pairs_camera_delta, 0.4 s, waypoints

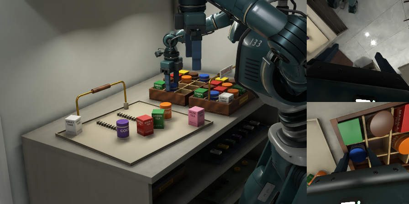R 82 -71 2236, 4 94 34, 57 -30 77, 53. L 98 -108 1269, 3 94 35, 7 34 -94, 110. Base. Camera 776, -3 -94 -35

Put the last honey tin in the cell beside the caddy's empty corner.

R: position x=+0 y=-14 z=-5 rotation rx=+0.0 ry=+0.0 rz=-0.1
